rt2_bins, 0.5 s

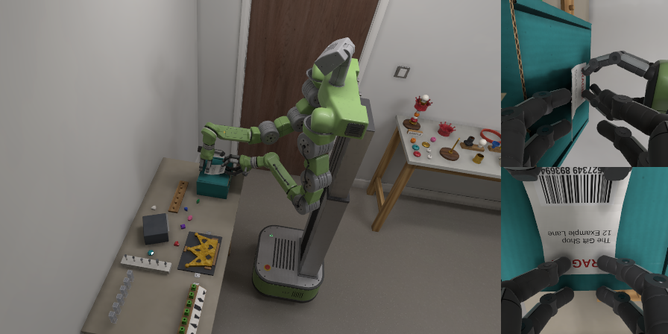R 584 3 941, 10 1 -100, -1 100 1, 26, tips 18 -21 147, 18 21 147, -18 20 147, -18 -20 147. L 476 -2 967, 93 0 -38, 38 -1 93, 27, tips 18 22 146, 18 -22 146, -18 -22 146, -18 22 146. Base. Camera 276 1361 2294, 4 -72 -69, -99 -14 9

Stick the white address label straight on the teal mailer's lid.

0 128 128 128 128 128 128 187 128 128 128 128 127 128 128 128 128 128 128 128 126 128 128 128 128 128 201 128 128 128 128 128 128 128 128 128 128 128 128 128 128 128
